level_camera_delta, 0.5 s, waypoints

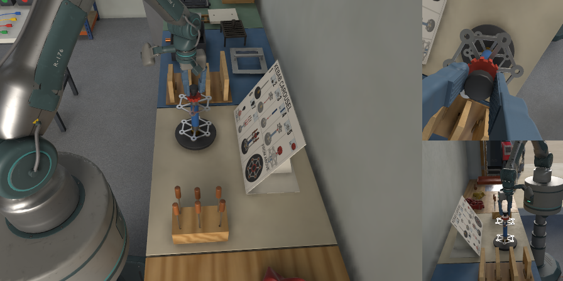R -73 703 843, 1 100 -1, -97 1 -23, 32. Base. Camera 944, 0 75 66, 100 -1 0

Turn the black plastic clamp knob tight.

R506500517503627500468 B500500500
